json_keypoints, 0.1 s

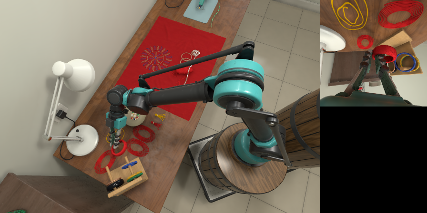R 844 -268 106, 40 56 -73, -61 75 24, 10. Camera 660 -45 967, -9 -36 -93, -94 33 -3
{"arm": {"points": [796.0, -334.6, 193.3, 853.7, -279.0, 102.7, 835.2, -256.3, 109.8]}}

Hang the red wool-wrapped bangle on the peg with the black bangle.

{"arm": {"points": [804.9, -343.8, 195.6, 860.3, -282.3, 107.5, 846.5, -259.3, 119.8]}}
